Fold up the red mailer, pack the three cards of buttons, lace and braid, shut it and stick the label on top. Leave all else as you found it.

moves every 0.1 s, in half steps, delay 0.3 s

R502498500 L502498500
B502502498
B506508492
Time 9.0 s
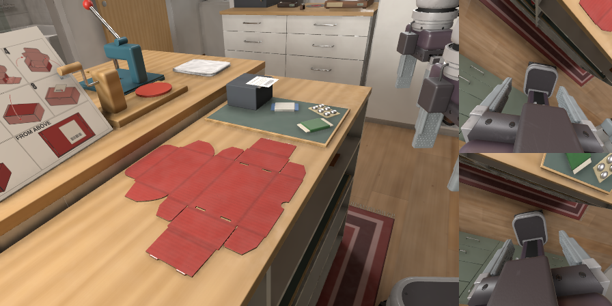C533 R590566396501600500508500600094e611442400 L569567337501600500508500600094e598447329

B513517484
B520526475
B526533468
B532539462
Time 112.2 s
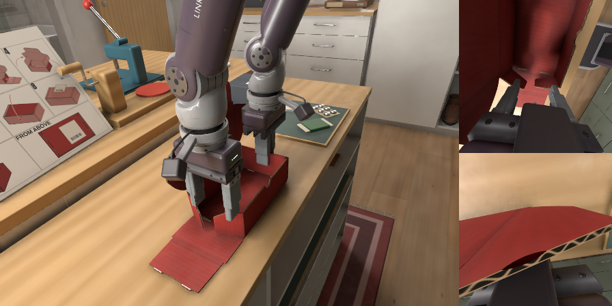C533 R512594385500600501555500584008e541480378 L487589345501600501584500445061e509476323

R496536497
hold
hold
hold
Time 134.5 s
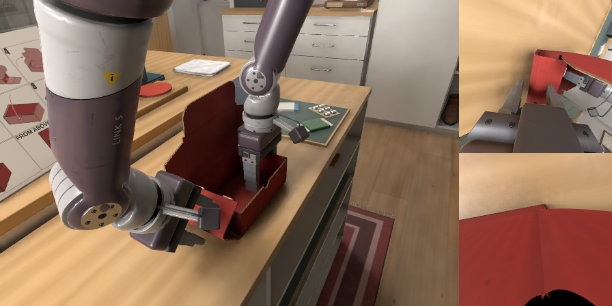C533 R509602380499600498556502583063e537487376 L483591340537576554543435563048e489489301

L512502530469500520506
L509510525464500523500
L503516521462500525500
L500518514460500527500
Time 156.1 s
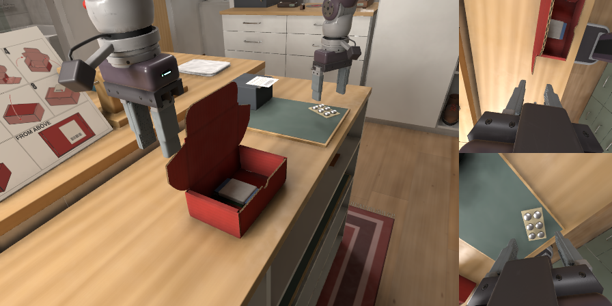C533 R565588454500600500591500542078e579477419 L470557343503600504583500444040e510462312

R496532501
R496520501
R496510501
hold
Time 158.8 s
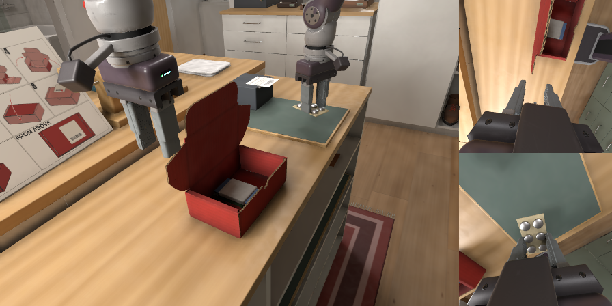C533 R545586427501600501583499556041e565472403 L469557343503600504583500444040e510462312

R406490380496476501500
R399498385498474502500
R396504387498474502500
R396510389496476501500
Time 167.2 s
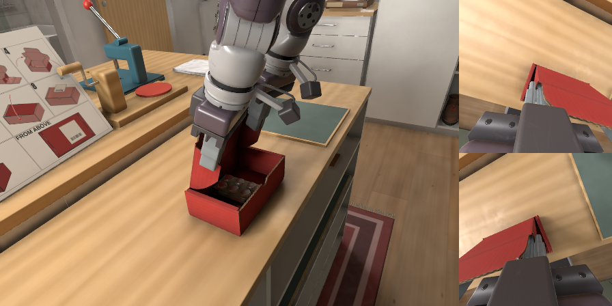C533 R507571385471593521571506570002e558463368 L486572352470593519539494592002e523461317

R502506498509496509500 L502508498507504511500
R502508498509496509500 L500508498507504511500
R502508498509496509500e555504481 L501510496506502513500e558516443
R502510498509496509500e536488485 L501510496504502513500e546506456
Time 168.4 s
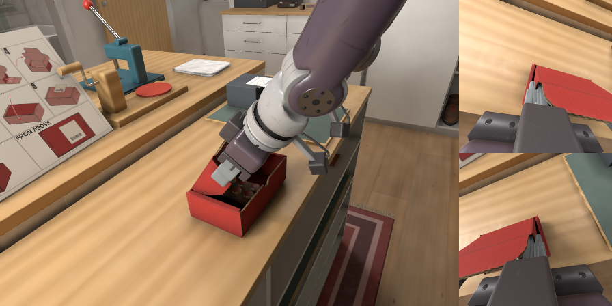C533 R512576382449579535564507577002e572474361 L490577349449579534547493588002e539475303

hold
hold
R498506502498500498520
hold
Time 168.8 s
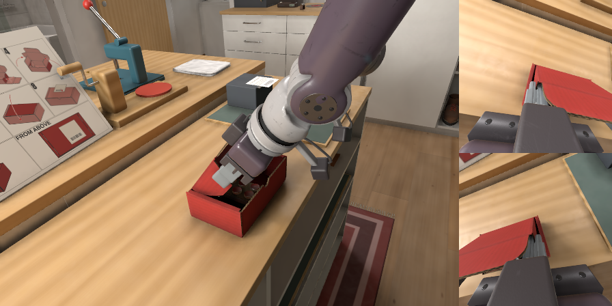C533 R512577382448577536564507577002e572475361 L490577349447577535548493587002e539476303

hold
hold
R504488499501500496500
R525458495500498486500
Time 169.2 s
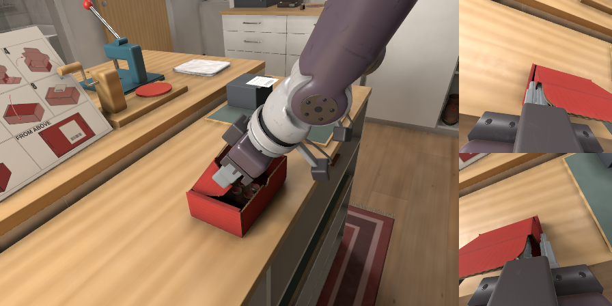C533 R512577382448578536564507577022e573475361 L490577349447577535548493587002e539476303

R538440503502496474494
R535448525501494462500
R525460540500494454492
R513464534496494457500
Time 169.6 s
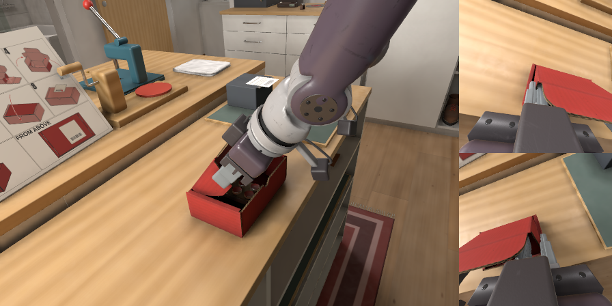C533 R515573382451580535563505577022e574469361 L490577349447577535548493587002e539476303

R504460515487496464500
R498456502480496469500
R488456482470496472494
R468460453452496479500
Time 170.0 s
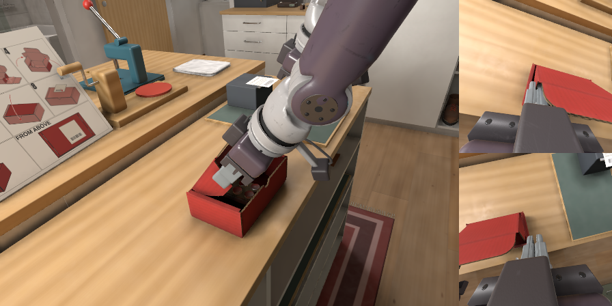C533 R522562387473591533559488580006e566452365 L490577349447577535548493587002e539476303

R448470426441496488500
R436494410440496494500
R441516415450496497500
R461526448470498500500
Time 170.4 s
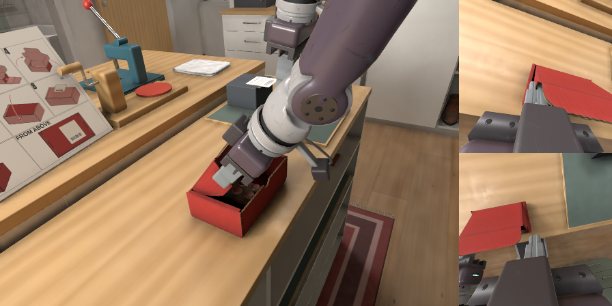C533 R520553383491599511555496584000e566449368 L490577349447577535548493588002e539476303

R483524479
R494516497
hold
hold
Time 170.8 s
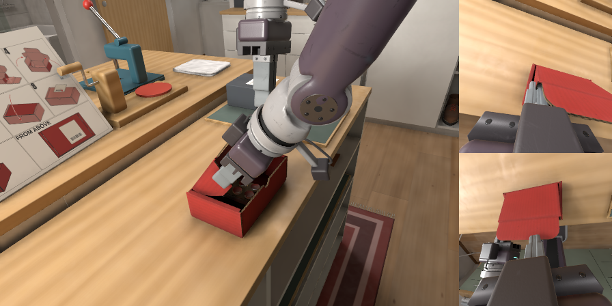C533 R510554367495598479553521582000e558455371 L490577348447577535548493587002e539475303

L495506503500500500500
hold
hold
L495504503
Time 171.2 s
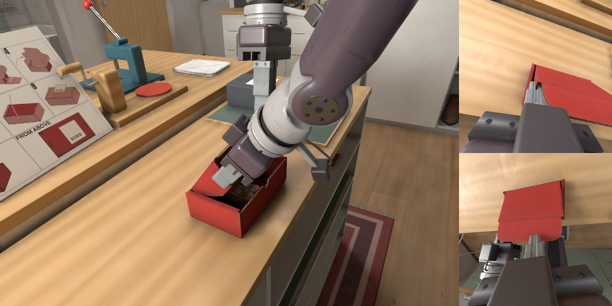C533 R510555367494597477553522582000e558456371 L490577349447577535548493588002e539476303

hold
L495506503500500500500
hold
hold
hold
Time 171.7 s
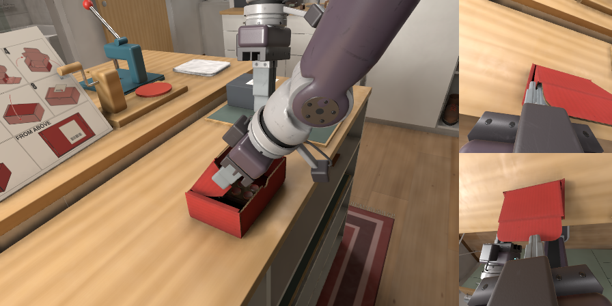C533 R510556367494597477553522582000e557456371 L490577348446576535548493588002e539476303

L497504504500500498520
hold
hold
hold
L499494496493504495500
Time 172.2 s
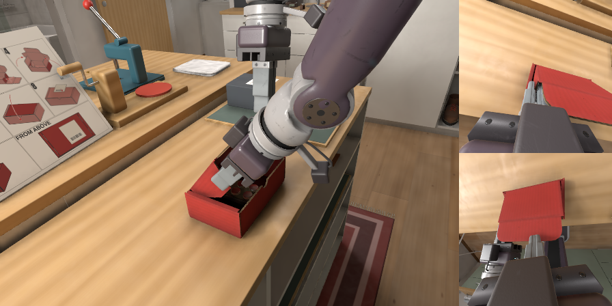C533 R510556367494597477553522582000e557456371 L490578348446576535548493588022e539476303

Re528476488 L506470475481510493500e512422486
Re528476488 L506458458469516494505e508402489
Re528476486 L490472458461520493500e492414499
Re528476484 L472490466457524490500e473430517
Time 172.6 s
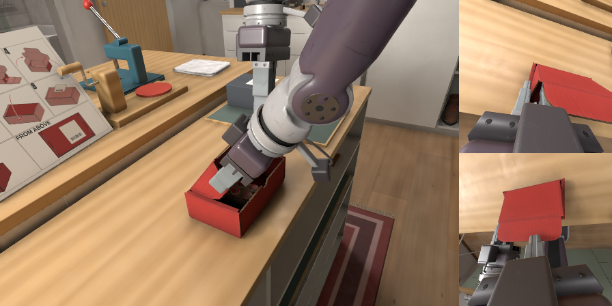C533 R510556367494597477553522582000e557456371 L490576347448579534549495587022e539475302

R494504501e528478486 L465496473459524488500e462438525
Re530476486 L470496480465524489513e469446520
Re530478486 L481498491475520489500e487460506
L488498500485518490500
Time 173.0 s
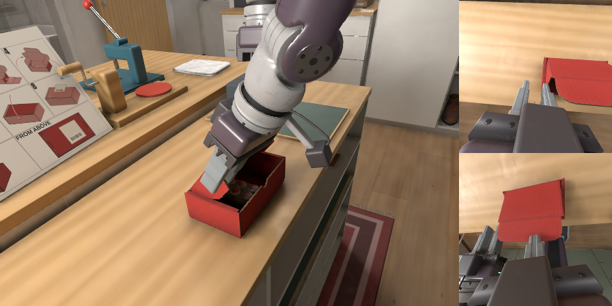C533 R510556367494597477553522582000e558456371 L488570338457588519563514577027e532461306

L489496507489516488500
L485494504487516488500
L485498504487516488500
L485498504487516488500
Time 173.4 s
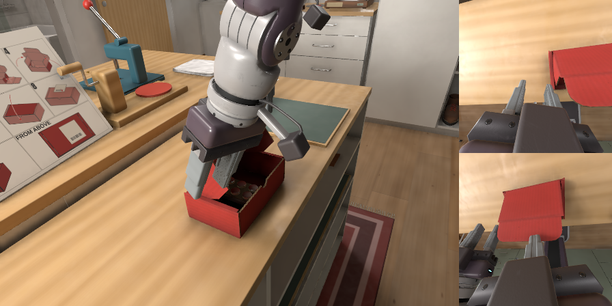C533 R510556367494597477553522582000e558456371 L485570335467594511574519564040e523455312

L488496502488516486500
L492500501490520484518
L492508503494534483500
L489516509499550480500
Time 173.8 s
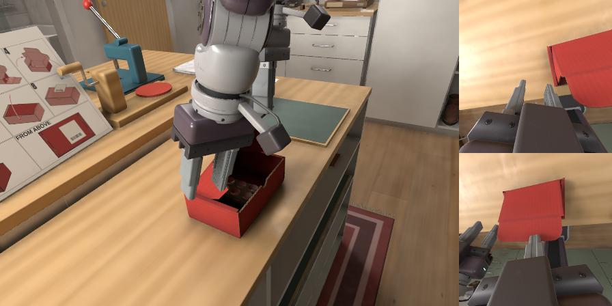C533 R510556367494597477553522582000e558456371 L484570335478597505584517552040e518456313

L484518510501558478517
L488526516505570480500
L492536525511586481515
L498550540520594489500
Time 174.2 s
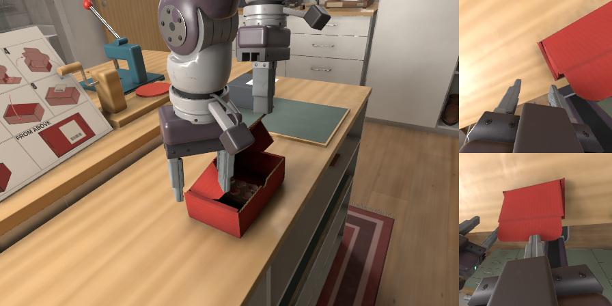C533 R510556367494597477553522582000e558456371 L483572336494600508597504523075e513459312

L507558553527592496500
L508548544522566499500
L503524525512534502500
L496508512506512501500
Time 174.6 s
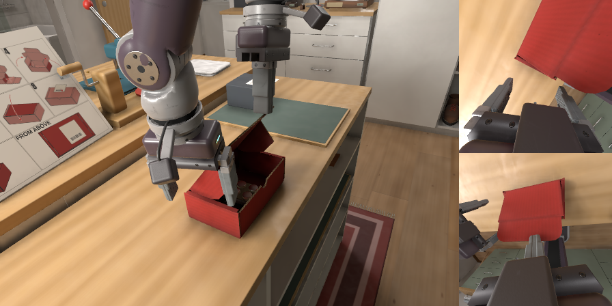C533 R510556367494597477553522582000e558456371 L483580342510598516594496467090e506467313

hold
hold
R499504496 L496516501
R502506488 L494532501
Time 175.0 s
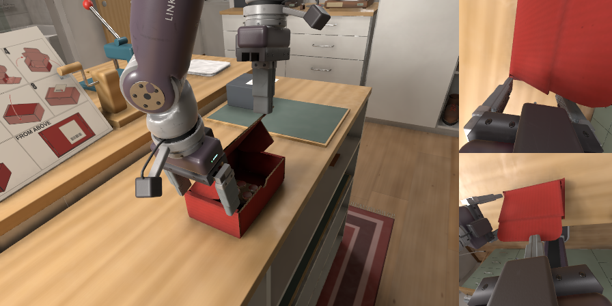C533 R510556367494597477553522582000e558456371 L484584346514597522584500445090e502473315

R504514482 L492538501
R509524479 L494532503
R516542470 L495528505
R518558460 L495528505
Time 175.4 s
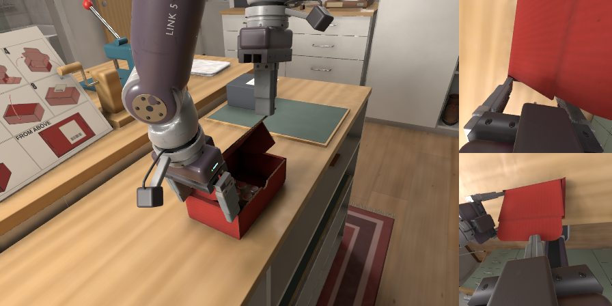C533 R511557364494597478553522582000e558456369 L484588345515596522584500445090e500476316

R516570456
R512576457
R505574464
R500572472
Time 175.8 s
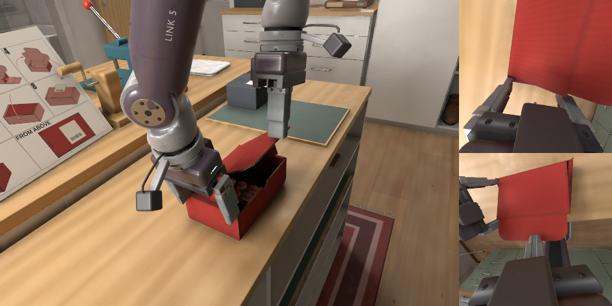C533 R516565358494597478553522582000e556457367 L484588345515596522584499445090e500477316

R497564481
R493558489
R488552496499500504500
R484550500503502508500
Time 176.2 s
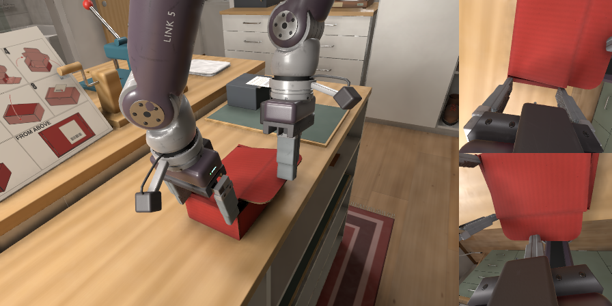C533 R518582350494597478553522582000e548467363 L484588345516596523584499445090e500477316

R484544502506502513500
R486542500512502518500
R486542500515504522500
R487540504517504523500
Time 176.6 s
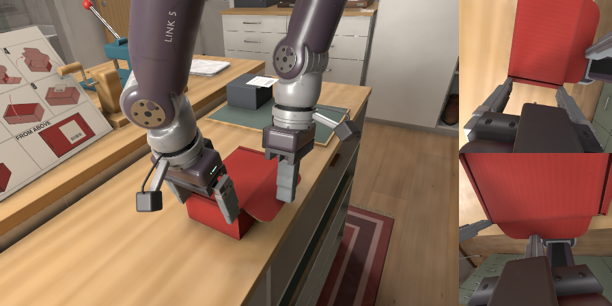C533 R517591350489597479553523582000e545473363 L484588345516596523584499445090e500477316

R487534506515502520500
R484526510512502516500
R480512511507502509500
R478498513503502505500
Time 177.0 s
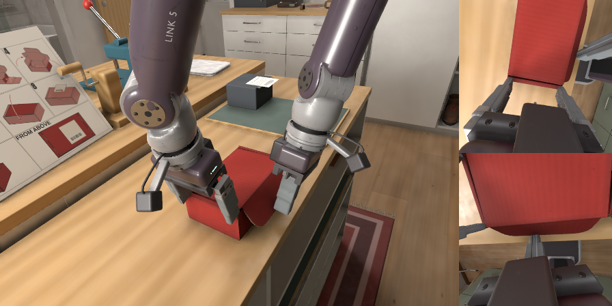C533 R516597350470595492550523583000e557482358 L484588345515596523584500445090e500477316

R474484515
R472468512
R474460511499500496500
R475460509495500491500
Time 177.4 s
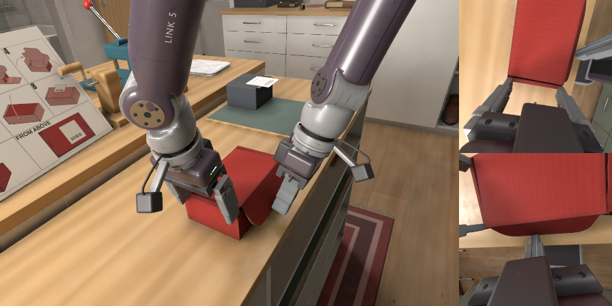C533 R514596352465594495549523584000e561483358 L484588345515596523584499446090e500477316

R473464508490498486500
R473470508488498484500
R475480507488498484500
R477488505490498486500
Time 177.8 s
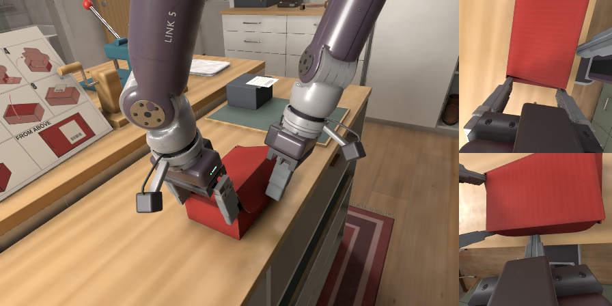C533 R512589353469595493551522583000e556476359 L484588345515596523584499446090e500477316

hold
R481494503
hold
R483496504500500500500
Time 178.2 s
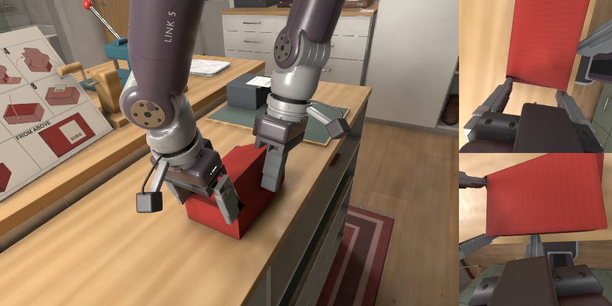C533 R511586354480597486552523582000e545470363 L484588345515596523584499446090e500477316

hold
R484496502
R482496502
R478494499
R472494496
